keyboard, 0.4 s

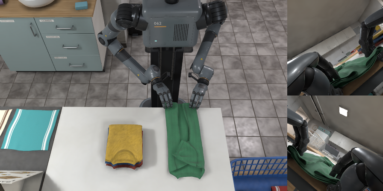R 104 1266 892, 28 70 -66, 17 -71 -68, 15, tips 17 28 124, 25 59 125, 6 60 125, -14 58 121. L 234 1270 888, -30 71 -64, 22 70 68, 13, tips 17 -30 124, 25 -60 125, 6 -59 125, -13 -57 121. Base. Camera 1284, -2 80 60, 100 3 0

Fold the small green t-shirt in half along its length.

R> a1 r3 w2 x15 thumb 0 6 0 index -2 -7 0 middle 0 -6 0 ring 1 -7 0 L> r2 w2 x13 thumb 0 -7 0 index -2 7 0 middle 0 7 0 ring 1 6 0
